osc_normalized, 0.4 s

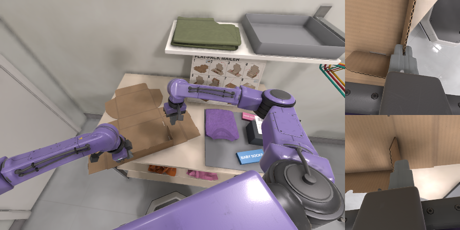R 474 -155 892, -6 13 -99, 1 -99 -13, 0. L 391 90 855, 1 -14 -99, -100 -2 -1, 2. Base. Head -20 54. Camera 116 -24 1471, 56 -20 -81, -34 -94 0

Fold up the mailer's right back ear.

[0.377, -0.227, 0.027, 0.356, -0.298, 0.035, 1.00, 0.000, 0.000, 0.050, 0.000, 0.000, 0.000, 1.00, 0.000, 0.000, 0.000, 0.000, 0.000]
